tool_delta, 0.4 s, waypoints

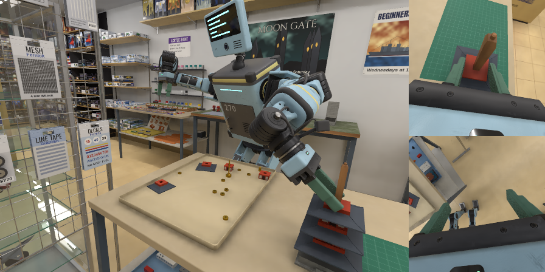R -238 72 1241, -14 98 -11, -58 1 81, 110. L 283 229 390, 63 64 -44, -58 0 -82, 45. Base. Camera 386, 1 25 97, 100 -3 0

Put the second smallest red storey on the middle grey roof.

R500500500 L498500498499500501511 B500500500
